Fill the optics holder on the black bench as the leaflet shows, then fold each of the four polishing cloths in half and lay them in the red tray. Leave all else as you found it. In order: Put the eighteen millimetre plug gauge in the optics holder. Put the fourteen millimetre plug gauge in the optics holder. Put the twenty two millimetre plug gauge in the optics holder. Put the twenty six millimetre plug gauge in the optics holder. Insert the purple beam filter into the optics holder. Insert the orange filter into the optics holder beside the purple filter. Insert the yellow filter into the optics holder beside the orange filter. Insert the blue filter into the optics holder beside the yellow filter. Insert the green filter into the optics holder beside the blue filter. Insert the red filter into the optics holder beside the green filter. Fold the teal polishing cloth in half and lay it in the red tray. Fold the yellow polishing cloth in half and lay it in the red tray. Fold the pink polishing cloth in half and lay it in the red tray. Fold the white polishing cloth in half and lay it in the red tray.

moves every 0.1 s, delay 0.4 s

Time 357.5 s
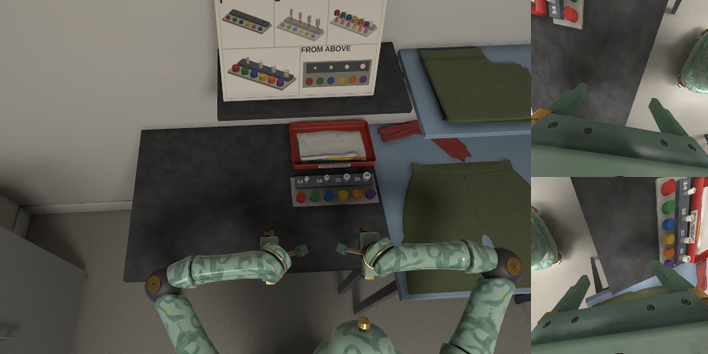C563 R570767320498594534494466594110e644721298 L504766318498594535505535406110e437738290

hold
hold
hold
hold
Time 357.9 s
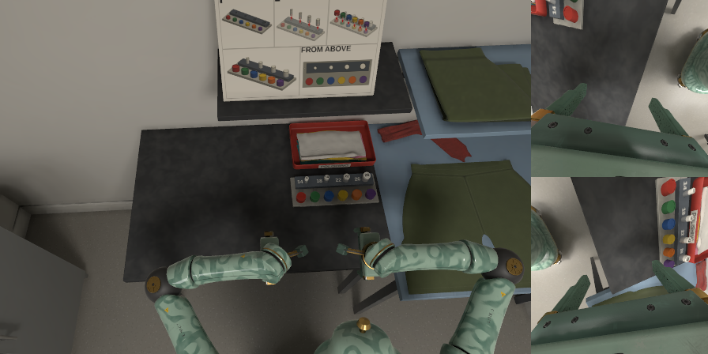C563 R570767320498594534494466594110e644721298 L504766318498594535505535406110e437738290

hold
hold
hold
hold
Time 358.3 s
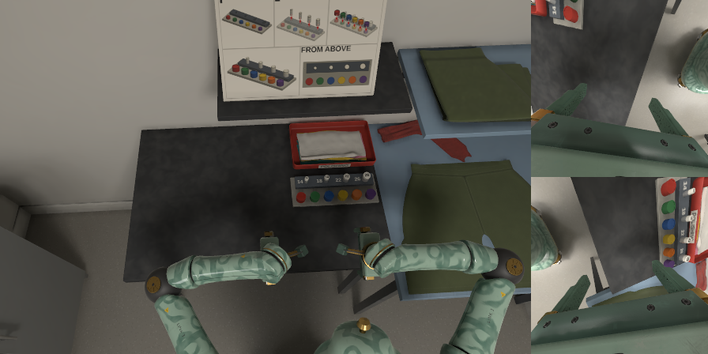C563 R570767320498594534494466594110e644721298 L504766318498594535505535406110e437738290

hold
hold
hold
hold
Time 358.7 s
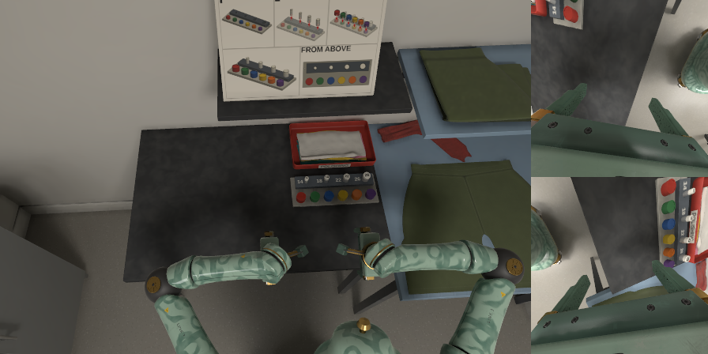C563 R570767320498594534494466594110e644721298 L504766318498594535505535406110e437738290

done
